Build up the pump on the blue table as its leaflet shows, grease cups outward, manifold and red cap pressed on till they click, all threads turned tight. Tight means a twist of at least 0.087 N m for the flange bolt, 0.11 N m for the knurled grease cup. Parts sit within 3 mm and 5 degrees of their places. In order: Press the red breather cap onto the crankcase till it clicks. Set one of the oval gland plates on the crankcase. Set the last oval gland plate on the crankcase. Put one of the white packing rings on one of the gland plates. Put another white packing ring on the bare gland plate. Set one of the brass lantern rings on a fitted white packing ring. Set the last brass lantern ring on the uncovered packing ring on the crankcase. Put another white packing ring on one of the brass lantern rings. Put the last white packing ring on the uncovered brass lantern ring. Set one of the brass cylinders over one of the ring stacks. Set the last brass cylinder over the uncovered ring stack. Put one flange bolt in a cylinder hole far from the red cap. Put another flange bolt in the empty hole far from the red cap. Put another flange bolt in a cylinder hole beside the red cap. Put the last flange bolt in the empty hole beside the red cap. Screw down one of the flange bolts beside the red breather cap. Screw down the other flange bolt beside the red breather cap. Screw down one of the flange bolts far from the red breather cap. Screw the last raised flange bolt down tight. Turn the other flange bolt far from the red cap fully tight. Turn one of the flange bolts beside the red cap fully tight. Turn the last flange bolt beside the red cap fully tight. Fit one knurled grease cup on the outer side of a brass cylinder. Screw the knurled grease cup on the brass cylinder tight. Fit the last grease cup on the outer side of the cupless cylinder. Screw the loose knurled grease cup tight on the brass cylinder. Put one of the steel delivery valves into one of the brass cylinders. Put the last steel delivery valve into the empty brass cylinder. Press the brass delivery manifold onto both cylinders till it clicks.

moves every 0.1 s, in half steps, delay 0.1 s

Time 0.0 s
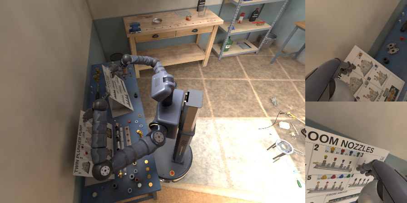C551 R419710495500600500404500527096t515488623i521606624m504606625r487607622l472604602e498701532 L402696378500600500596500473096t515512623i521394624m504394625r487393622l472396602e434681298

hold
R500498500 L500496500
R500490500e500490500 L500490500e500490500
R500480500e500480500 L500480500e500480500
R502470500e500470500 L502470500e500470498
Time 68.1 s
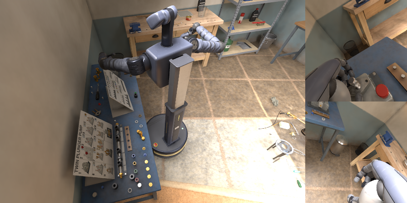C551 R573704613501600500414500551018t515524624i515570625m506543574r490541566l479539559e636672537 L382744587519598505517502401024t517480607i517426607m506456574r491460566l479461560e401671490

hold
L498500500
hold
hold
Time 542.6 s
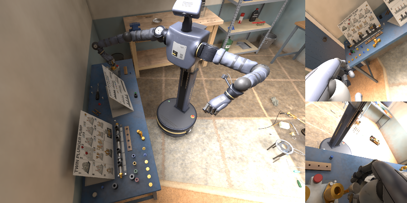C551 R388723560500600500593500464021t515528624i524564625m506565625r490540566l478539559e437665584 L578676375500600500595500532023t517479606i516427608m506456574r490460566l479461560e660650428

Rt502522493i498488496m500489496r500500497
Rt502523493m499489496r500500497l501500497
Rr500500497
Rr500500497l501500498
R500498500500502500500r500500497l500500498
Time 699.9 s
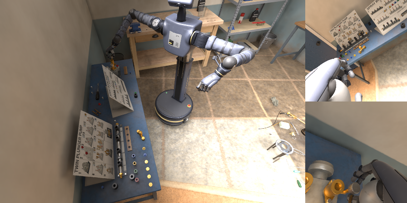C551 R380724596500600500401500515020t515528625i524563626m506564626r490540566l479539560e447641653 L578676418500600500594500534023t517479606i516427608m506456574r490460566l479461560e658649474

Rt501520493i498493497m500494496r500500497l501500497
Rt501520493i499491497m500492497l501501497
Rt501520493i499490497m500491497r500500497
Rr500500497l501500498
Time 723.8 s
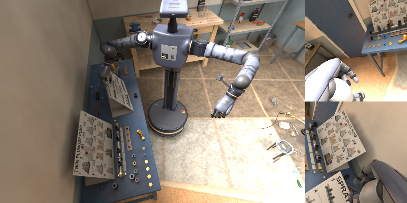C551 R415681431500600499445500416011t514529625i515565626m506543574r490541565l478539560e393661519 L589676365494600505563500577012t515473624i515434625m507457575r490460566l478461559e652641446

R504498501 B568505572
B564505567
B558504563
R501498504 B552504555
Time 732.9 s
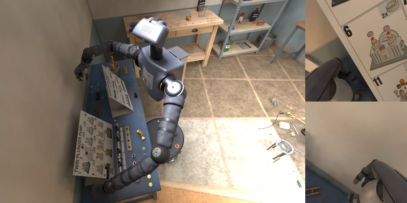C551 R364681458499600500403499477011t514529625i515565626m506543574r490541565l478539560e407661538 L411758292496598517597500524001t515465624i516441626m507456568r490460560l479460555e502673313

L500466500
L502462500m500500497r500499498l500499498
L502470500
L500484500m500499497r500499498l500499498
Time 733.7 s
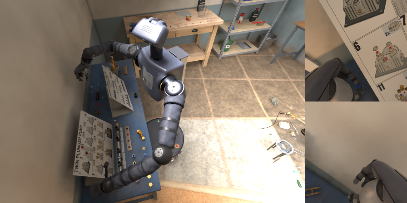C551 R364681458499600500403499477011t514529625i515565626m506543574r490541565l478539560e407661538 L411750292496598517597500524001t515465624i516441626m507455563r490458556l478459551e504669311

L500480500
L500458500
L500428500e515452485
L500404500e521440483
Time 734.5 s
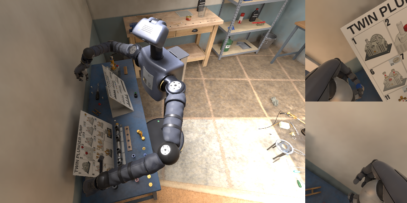C551 R364681458499600500403499477011t514529625i515565626m506543574r490541565l478539560e407660538 L411720292495599516597501526001t515465624i516441626m507455563r490457555l478458551e513650306

L515388542502484498500
L521398561500478498500
L528416576500472500500
L531434583502470500500e531464502
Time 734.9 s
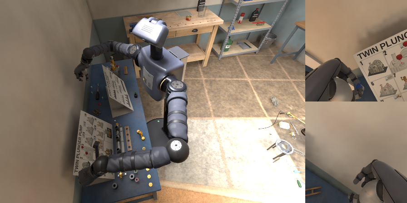C551 R364681458500600500403499477011t514529625i515565626m506543574r490541565l478539560e407660538 L415697303493599515593500538001t515465624i516441626m507455563r490457555l478458551e522639305

L529452582502470500500e517470503
L524462575502472500500e507478503
L521470561502478500500e501480504
L516476550502482498500e493482504
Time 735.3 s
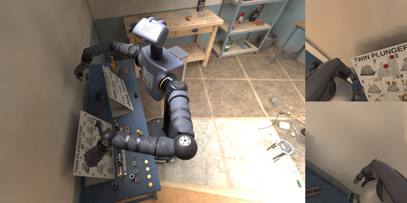C551 R364681458499600500403499477011t514529625i515565626m506543574r490541565l478539560e407661538 L420687319489598514582501557001t515465624i516441626m507455563r490457555l478458551e525634306

L512482536500486498500e492488502
L509488525500492500500
hold
L501498504
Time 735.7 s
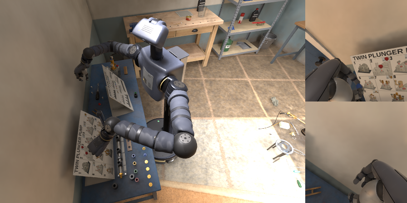C551 R364681458499600499403499477011t514529625i515565626m506543574r490541565l478539560e407661538 L423684326488598513577501563001t515465624i516441626m507455563r490457555l478458551e524632306

hold
hold
hold
hold
B500500498
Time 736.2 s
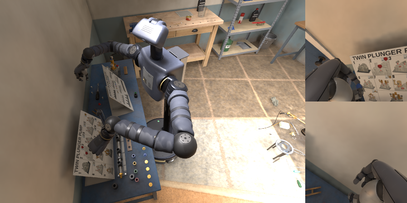C551 R364681458499600499403499477011t514529625i515565626m506543574r490541565l478539560e407661538 L423684326489598513577500563001t515465624i516441626m507455563r490457555l478458551e524632306

B499500493
B499500486
B498500478
B497500470
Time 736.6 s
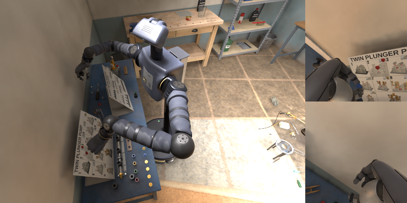C551 R365681464499600500402499480011t514529625i515565626m506543574r490541565l478539560e411661542 L419684329489598514580500560001t515465624i516441626m507455563r490457555l478458551e519632306

R501500504 L498500502 B496500463
B496500457
Lt501490497i502511496 B496500451
B495500445
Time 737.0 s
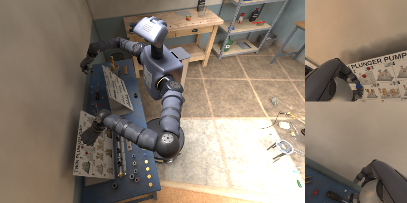C551 R370681483499600500400499492011t514529625i515565626m506543574r490541565l478539560e425661555 L407684343491598515587500550002t515465624i516441626m507455563r490457555l478458551e503632307

B494500439
R500500502 L500498502 B494500434
L501498504 B493500429
B493501425
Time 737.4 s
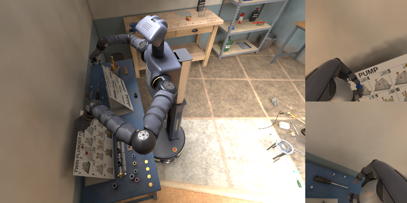C551 R382681510499600500401499512011t514529625i515565626m506543574r490541565l478539560e451661571 L391684366494598516595500533002t515465624i516442625m507455563r490457555l478458551e479632312

R502500502 B493501422
B493501419
B492501417
B492501416
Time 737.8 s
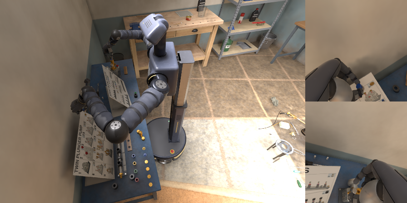C551 R405681541499600500406499535011t514529625i515565626m506543574r490541565l478539560e486660583 L379684398498598517600500509002t515465624i516442625m507455563r490457555l478458551e451632325

R502498502 B492501415
B492501414
B492501414
B492501416
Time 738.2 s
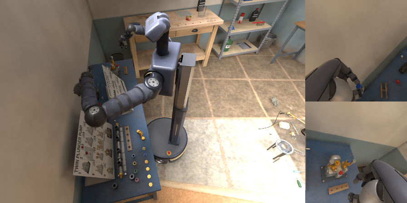C551 R436681567499600500418499558011t514529625i515565626m506543574r490541565l478539560e525660586 L375684435503598517599500484002t515465624i516442625m507455563r490457555l478458551e426632346

B492501418
B492501420
B493501423
B493501427
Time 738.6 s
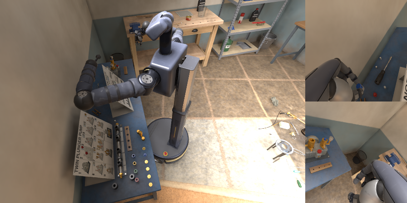C551 R470681582499600500434499575011t514529625i515565626m506543574r490541565l478539560e561660580 L380684469507598516592500461002t515465624i516442625m507455563r490457555l478458551e408632370

R498500498 B494501432
B494501436
B495501441
B495500447
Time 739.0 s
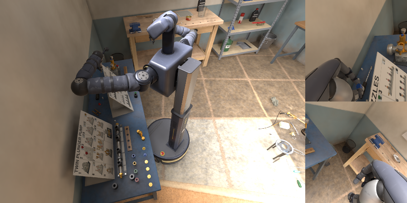C551 R499681589499600500450499587011t514529625i515565626m506543574r490541565l478539560e589660570 L389684495510598514583500444002t515465624i516442625m507455563r490457555l478458551e398632393

B496500453
B496500459
L498500498 B497500466
R498500498 B498500473
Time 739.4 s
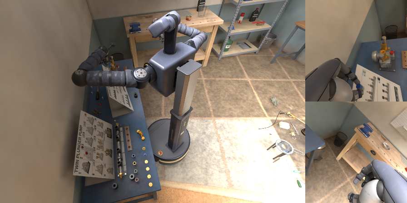C551 R519681590499600500461499592011t514529625i515565626m506543574r490541565l478539560e605660560 L398684510511598513575500434002t515465624i516442625m507455563r490457555l478458551e394632408

L497500496 B499500481
R496500501 B499500488
L498500498500498500500
R498498498 L500500498
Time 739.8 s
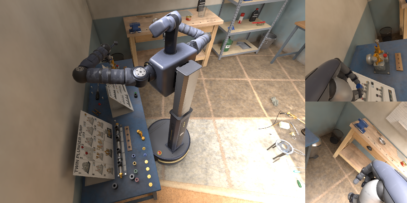C551 R525681590499600500465499594011t514529625i515565626m506543574r490541565l478539560e609661557 L401684515512598513573500431002t515465624i516442625m507455563r490457555l478458551e393632413

L500500498500500500500
hold
hold
L500500502
L497508515500496500500
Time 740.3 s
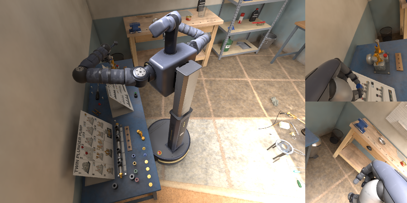C551 R524681590499600500465499594011t514529625i515565626m506543574r490541565l478539560e609661557 L400684515512598513573500431002t515465624i516442625m507455563r490457555l478458551e393632413

L490518533500492500500
L485532556500488500500
L481542575500482500500
L478550590500478500500e505512601
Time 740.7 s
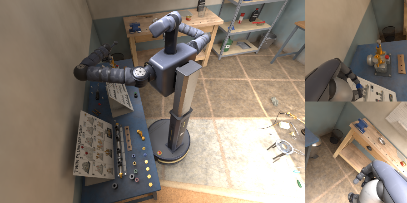C551 R524681590499600501465499594011t514529625i515565626m506543574r490541565l478539560e609661557 L398689523511598513577500437002t515465624i516442625m507455563r490457555l478458551e393634425

L475554597500478500500e512516610
L474556599500476502500e521520612
L473556597500476502500e529530612
L475552595502478502500e536532603
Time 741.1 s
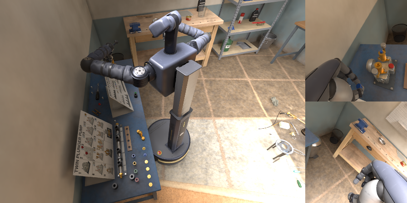C551 R524681590500600501465499594011t514529625i515565626m506543574r490541565l478539560e609661557 L393700544509599514587499451002t515465624i516442625m507455563r490457555l478458551e397638449

L477550588502478500500
L479544576500480502500
L483540565500484502500
L486534552502488502500
